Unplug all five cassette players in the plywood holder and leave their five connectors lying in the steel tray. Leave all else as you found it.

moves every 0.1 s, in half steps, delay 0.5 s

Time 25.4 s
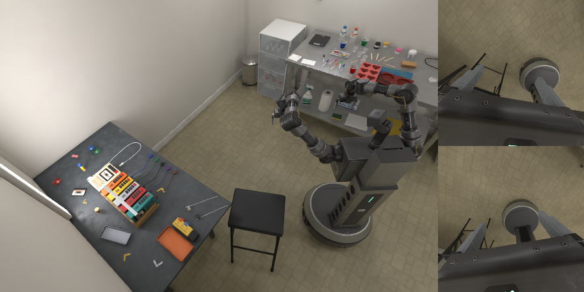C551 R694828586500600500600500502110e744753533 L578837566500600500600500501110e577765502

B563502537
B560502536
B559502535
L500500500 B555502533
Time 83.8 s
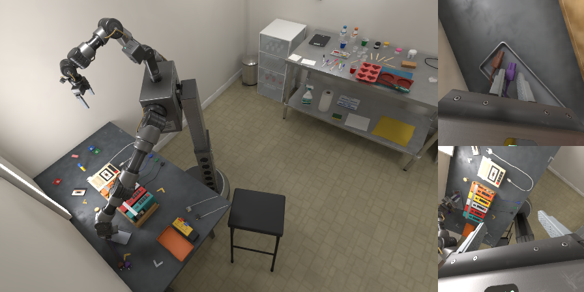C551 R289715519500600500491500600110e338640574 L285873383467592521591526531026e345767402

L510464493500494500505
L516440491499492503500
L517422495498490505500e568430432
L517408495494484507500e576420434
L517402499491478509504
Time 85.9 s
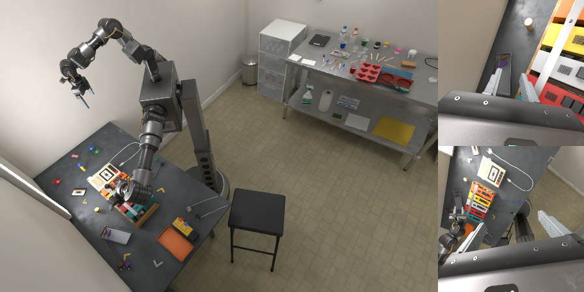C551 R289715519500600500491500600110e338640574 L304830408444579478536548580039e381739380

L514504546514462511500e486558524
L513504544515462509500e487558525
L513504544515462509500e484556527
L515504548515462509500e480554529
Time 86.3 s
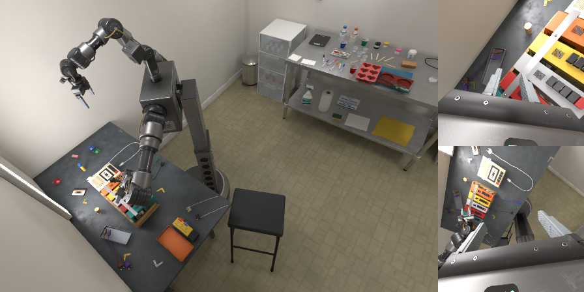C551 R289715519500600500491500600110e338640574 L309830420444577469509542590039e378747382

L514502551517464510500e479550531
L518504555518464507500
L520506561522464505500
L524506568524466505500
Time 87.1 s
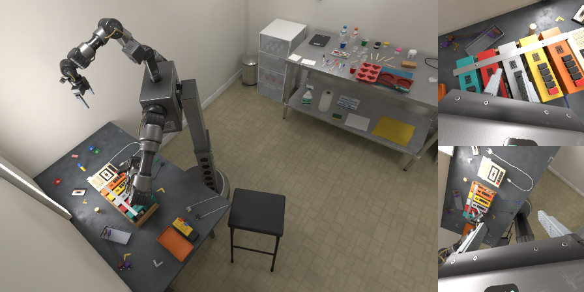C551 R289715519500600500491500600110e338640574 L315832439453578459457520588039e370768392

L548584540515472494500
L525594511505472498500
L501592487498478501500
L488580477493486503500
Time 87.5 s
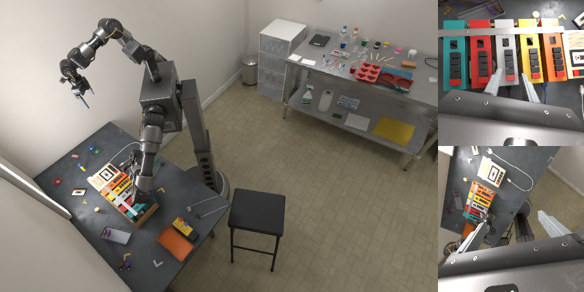C551 R289715519500600500491500600110e338640574 L321834454460585465439504579039e369779400

L482562475491492504500
L484548479493496503500
L490526487
hold
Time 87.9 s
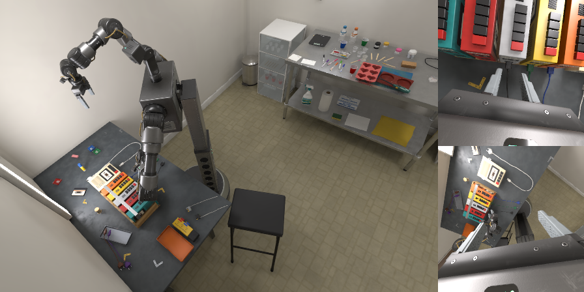C551 R289715519500600500491500600110e338640574 L330849463469589468426498567039e371788408

hold
hold
hold
L500500500500500500462
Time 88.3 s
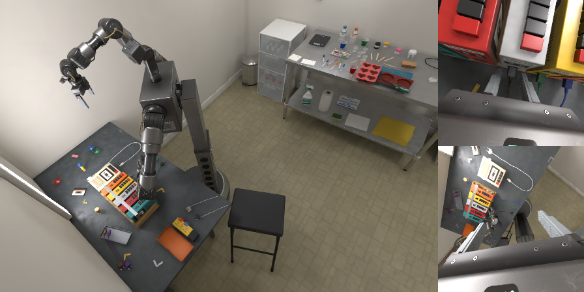C551 R289715519500600500491500600110e338640574 L327863458469587461421500561038e369790410

hold
hold
hold
hold
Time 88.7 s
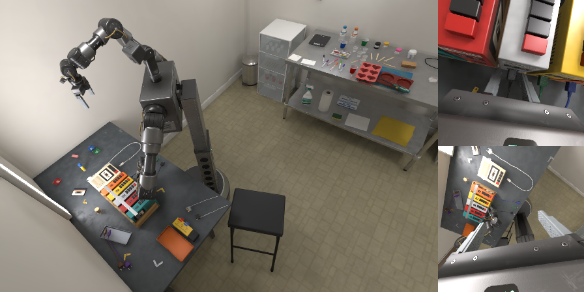C551 R289715519500600500491500600110e338640574 L327864458469587461421500561038e369790411

hold
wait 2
L505500502
L510500509
L516500517
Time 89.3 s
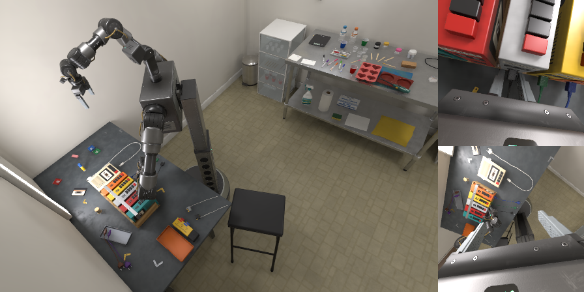C551 R289715519500600500491500600110e338640574 L327864458469587461421499561021e369790410

L523500527
L526500530
hold
hold
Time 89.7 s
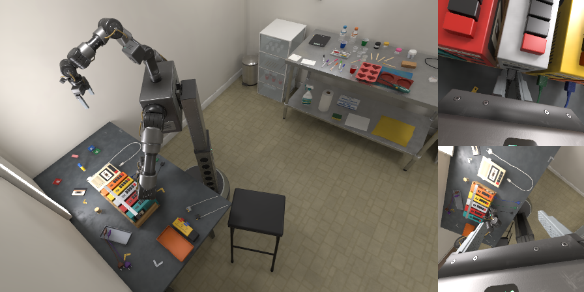C551 R289715519500600500491500600110e338640574 L327864458469587461421499561019e368790411

hold
hold
L497500499
hold
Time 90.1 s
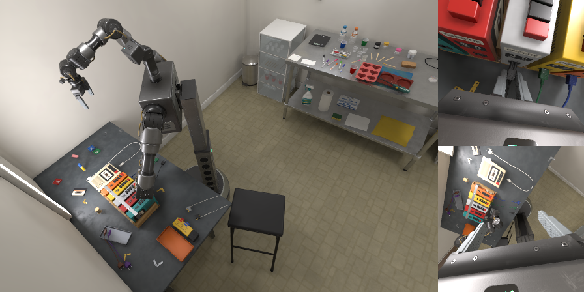C551 R288715519500600500491500600110e338640574 L330864461469586461421500561019e365790412

hold
L532474493499502498500
L562454486503504497500e498462461
L588450485512510492500e512448444
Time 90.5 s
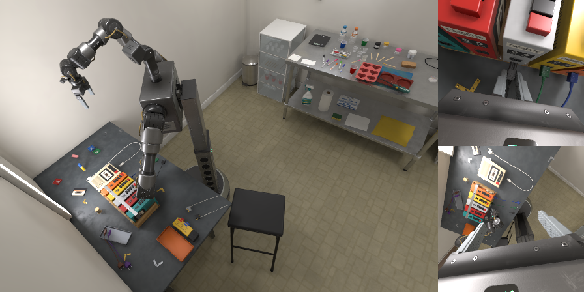C551 R289715519500600500491500600110e338640574 L330864462469587461421500561019e366791412

L595464493521514488500
L590480501530516484500
L576492508536518486500
L563496509536518486500
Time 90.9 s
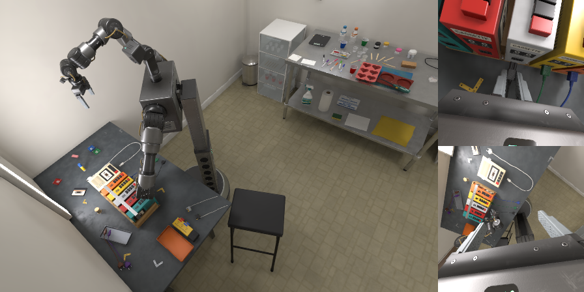C551 R289715520500600500491500600110e338640574 L334861461470587461421500562019e366790411

L559496509537518486500e554440450
L557494505537518486500e567438453
L552488503536520488500
L547480501538522492500
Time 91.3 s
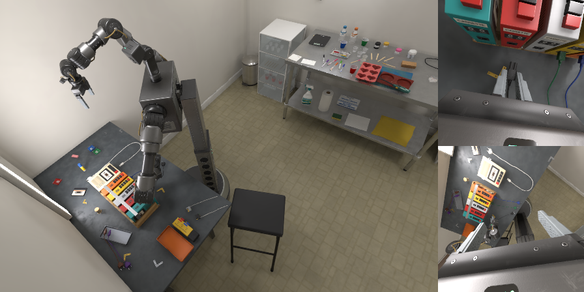C551 R289715519500600500491500600110e338640574 L350855460473594478427496569019e370780400

L543474498538522492500
L536468493539520494500
L528460490538520496500
L521450484538522501500
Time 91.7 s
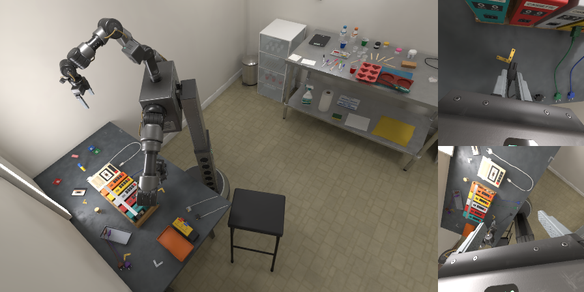C551 R288715519500600500491500600110e338640574 L362854462481598504435484575019e380768391

L514440478536524506500
L507432466532526512500
L498426457528526518500
L489422446521526523500
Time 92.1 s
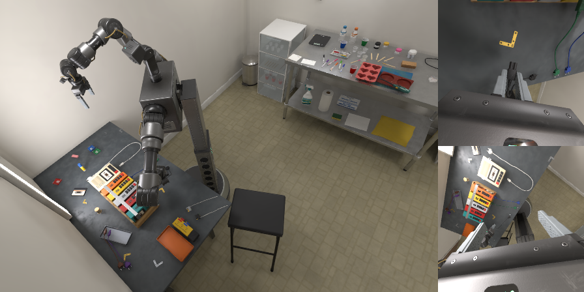C551 R289715519500600500491500600110e338640574 L370848461487594531445467577019e387753383

L481422438515526528500
L474426433507526532500
L470430432500524535500
L469436431494520536500
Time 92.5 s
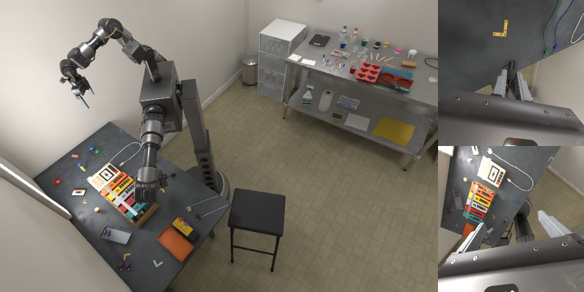C551 R289715519500600500491500600110e338640574 L372836456489584553461448576019e393734379

L468440429487518534500
L468448427482516534500
L467454425477516532500
L467462421474514531500
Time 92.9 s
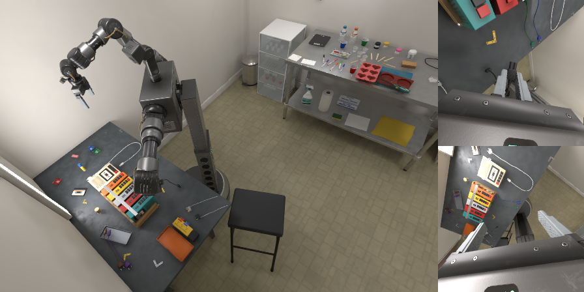C551 R289715519500600500491500600110e338640574 L369821444484577562486436575019e399714379

L471466419472512530500
L470470417471510528500
L470474413468510527500
L470478408467510525500
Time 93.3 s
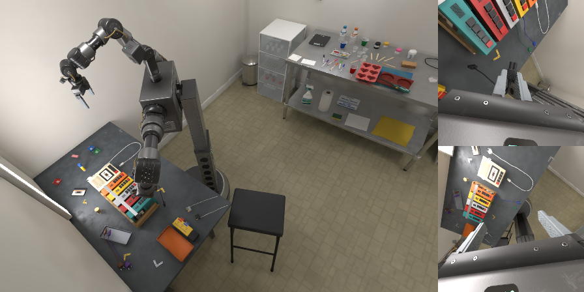C551 R289715519500600500491500600110e338640574 L363810429474578557510443582019e405698382

L469482405467510524500
L470484402467510524500
L468486398466510522500
L471488395463510521500
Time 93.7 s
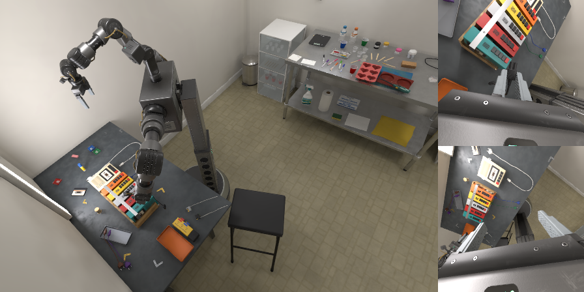C551 R289715519500600500491500600110e338640574 L357803413462581544527464589019e410689386

L469488391463510521500
L470490388463510521500
L470490384464510518500
L473494381463510514500
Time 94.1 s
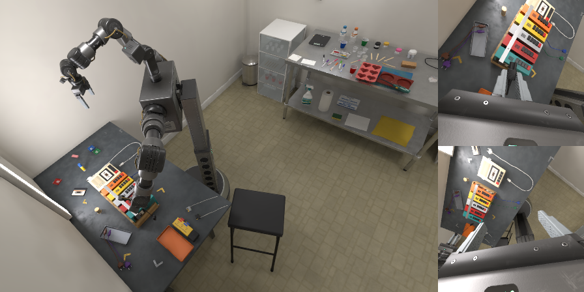C551 R289715519500600500491500600110e338640574 L351800394452583529537489592018e412686388

L474498378464510512500
L474514382464508507500
L470530393467508504500
L467562431477510497500
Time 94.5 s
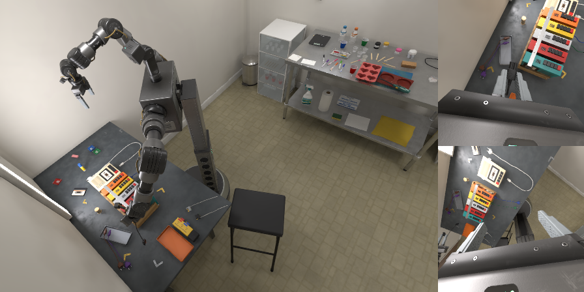C551 R289715519500600500491500600110e338640574 L345797372442580513544518588018e413688387

L462590473487516490500
L452600521497520488500
L441590550502524490500
L431574570506526493500
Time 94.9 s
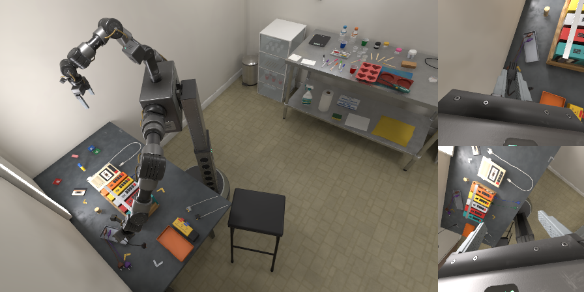C551 R289715519500600500491500600110e338640574 L340798348437578498548541578018e411694384

L425564577506526493500
L423562578503528492500
L426566574502528490500
L426572570499530487500
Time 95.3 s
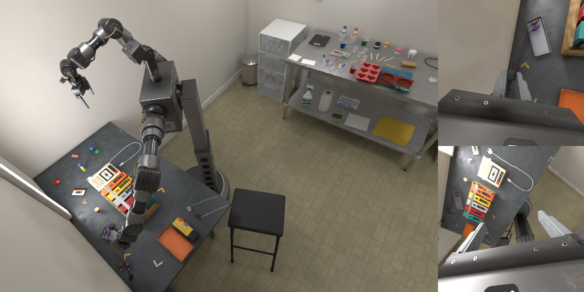C551 R289715519500600500491500600110e338640574 L332815344441580499558544568018e402709380

L430578564498530486500
L434584562495530485500
L439590560495530483500
L445594553495526483500
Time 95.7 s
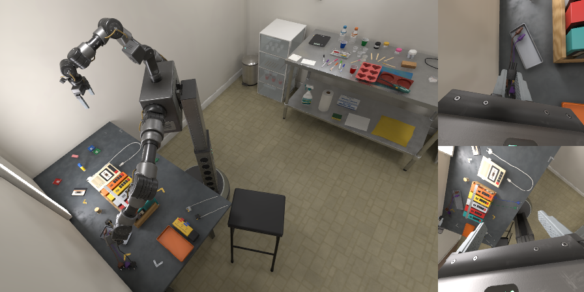C551 R289715519500600500491500600110e338640574 L317828359446583512572539557018e393723378

L451596543495522485500
L464596531496514486500
L477590521496508491500
L488574512498504495500
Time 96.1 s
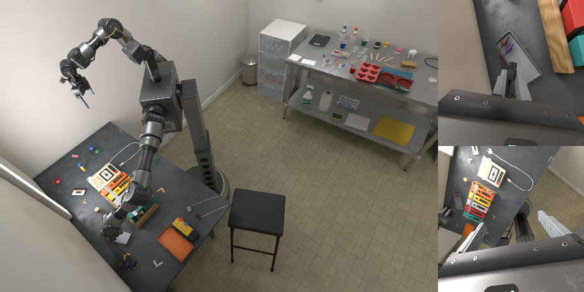C551 R289715519500600500491500600110e338640574 L304844371457588521586532540018e380741380

L495556504497502497500e453540547
L498532501e475520527
Le492508508
hold
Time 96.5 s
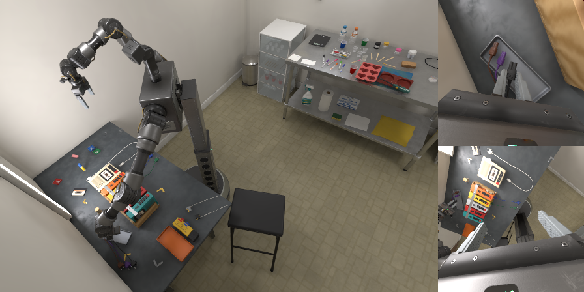C551 R289715519500600500491500600110e338640574 L295863379470592525593523527019e359758391

hold
hold
hold
L502500499500500500510
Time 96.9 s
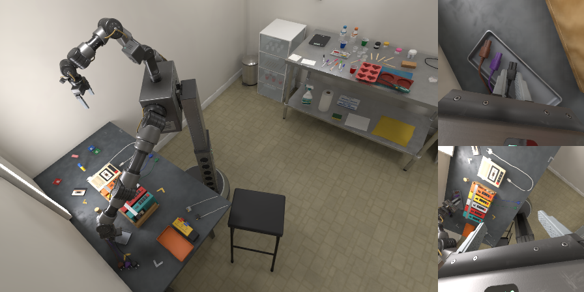C551 R289715519500600500491500600110e338640574 L293873380472593524594522526019e348767400

L502500499500500500508
hold
hold
L500498500500500500503
L504482498500498500500
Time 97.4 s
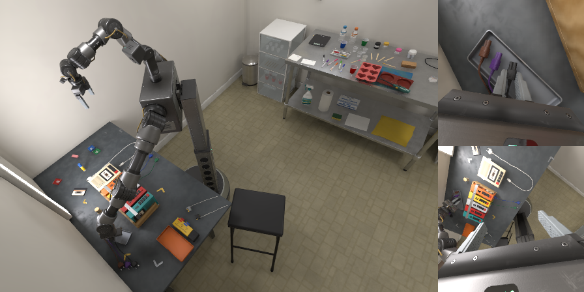C551 R289715519500600500491500600110e338640574 L293873380471593524594522526019e348767400

L508464494500494500505
L513438490498492501500
L516422493497490503500
L517408495493488505500
